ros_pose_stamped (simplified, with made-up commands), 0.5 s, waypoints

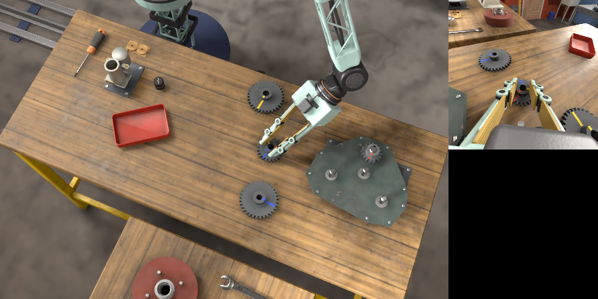R 673 -556 44, -44 -63 -64, -82 58 0, 37. Camera 841 -1157 1604, -18 32 -93, 92 39 -5
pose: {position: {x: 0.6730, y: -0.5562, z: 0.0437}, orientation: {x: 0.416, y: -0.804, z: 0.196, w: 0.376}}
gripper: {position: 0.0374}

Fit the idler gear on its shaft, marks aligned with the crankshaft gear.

pose: {position: {x: 0.7593, y: -0.5487, z: 0.1402}, orientation: {x: 0.543, y: -0.725, z: 0.255, w: 0.339}}
gripper: {position: 0.0265}
